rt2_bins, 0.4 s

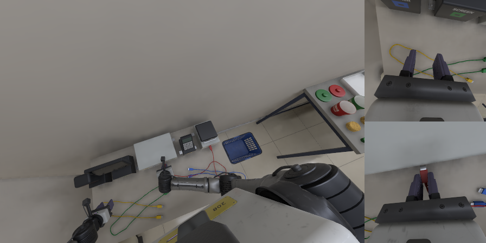R 267 72 59, 44 -8 -89, -16 -99 1, 15. L 240 432 130, 41 -9 -91, -21 -98 0, 40. Camera 209 -26 926, 32 -17 -93, -47 -88 0

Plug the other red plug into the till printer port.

0 144 126 129 128 123 128 255 128 128 128 128 128 128 146
